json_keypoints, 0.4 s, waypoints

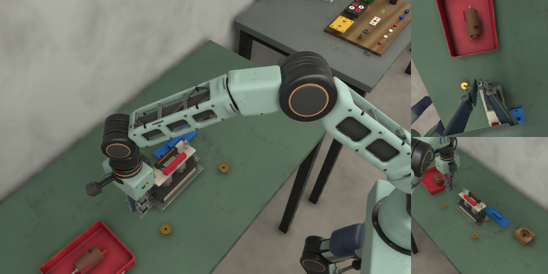R 634 124 949, 0 0 -100, 93 -36 0, 13. Base. Camera 333 531 1841, 19 -59 -79, -95 -31 1
{"arm": {"points": [633.5, 124.1, 1068.8, 618.4, 130.1, 948.8, 649.6, 118.0, 948.9]}, "base": [0.0, 0.0, 0.000]}

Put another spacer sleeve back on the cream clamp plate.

{"arm": {"points": [629.6, 72.0, 1145.7, 616.0, 77.3, 1025.8, 641.9, 67.6, 1025.6]}, "base": [-0.1, -0.1, 0.000]}
